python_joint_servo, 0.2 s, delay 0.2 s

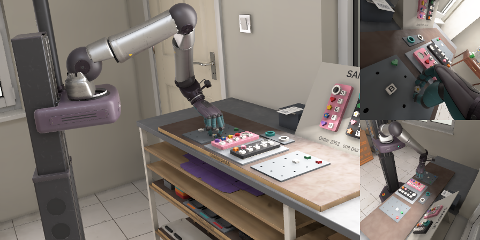R joints 4 71 45 102 78 -74 -30, 500 137 39, 0 0 -100, 61 -79 0, 21, tips 15 29 124, 24 64 126, 6 65 126, -10 40 66, -21 40 59. Torso joints 832. Base. Camera 145 -1604 639, 12 95 -29, 98 -16 -10
arm.servo_j([0.077, 1.247, 0.790, 1.781, 1.369, -1.294, -0.526])
arm.gripper.move(0.021)
arm.move_thumb(0.015, 0.029, 0.124)
arm.move_index(0.024, 0.064, 0.126)
arm.move_middle(0.006, 0.065, 0.126)
arm.move_ring(-0.010, 0.040, 0.066)
arm.move_little(-0.021, 0.040, 0.059)
torso.move(0.832)
base.move(0.000, 0.000, 0.000)

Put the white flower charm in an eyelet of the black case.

arm.servo_j([0.076, 1.250, 0.788, 1.779, 1.367, -1.292, -0.525])
arm.gripper.move(0.010)
arm.move_thumb(0.015, 0.034, 0.124)
arm.move_index(0.024, 0.058, 0.126)
arm.move_middle(0.006, 0.059, 0.126)
